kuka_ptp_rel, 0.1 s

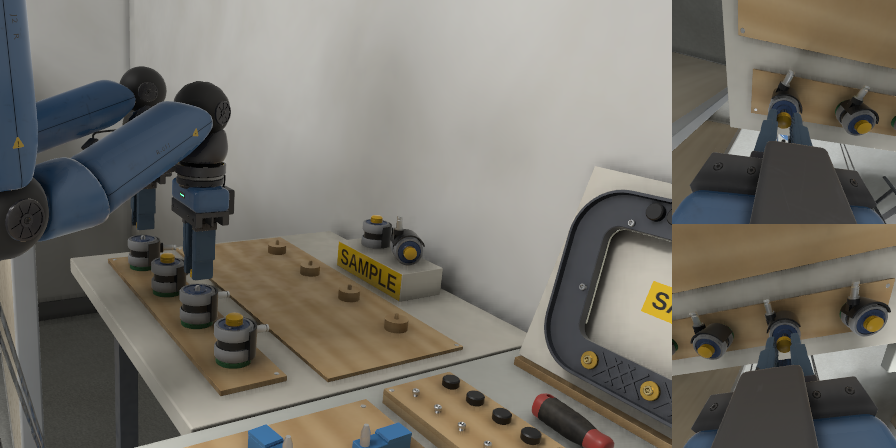R joints -29 -5 116 0 -112 29, 354 -62 87, 0 0 -100, 1 -100 0, 21. L joints -4 -12 123 0 -111 4, 352 199 87, 0 0 -100, 0 -100 0, 21. Torso joints 755. Base. Camera 19 -932 417, 52 81 -27, 85 -52 7

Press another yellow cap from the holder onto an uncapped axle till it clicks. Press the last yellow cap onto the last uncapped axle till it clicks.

R: GRIP(0.0)
L: GRIP(0.0)
